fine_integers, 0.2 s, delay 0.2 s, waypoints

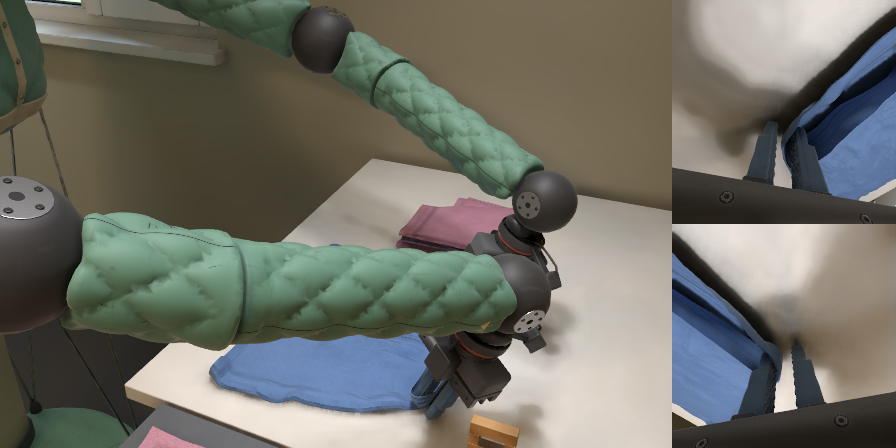R 854 -121 20, -37 7 -93, 65 -69 -31, 17. L 893 121 22, -37 6 -93, -84 -44 31, 14. Base. Camera 903 -763 622, -23 85 -47, 96 26 0
85396,-12107,2022,-26635,-11223,4748,1676,89332,12114,2238,24922,-15675,-5264,1432,0,0,0

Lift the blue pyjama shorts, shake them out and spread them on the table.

85815,-12177,2088,-26753,-11231,4794,1673,89587,12089,2141,24937,-15722,-5170,1698,66,-9,1
